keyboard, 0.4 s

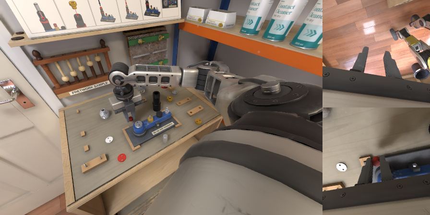R -134 414 365, -1 100 1, 84 0 54, 17. L -407 238 -138, 0 100 0, 100 0 6, 35. Base. Head -49 44. Camera 477, 0 69 72, 100 0 0

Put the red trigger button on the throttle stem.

R> d57 r50 s12 x9
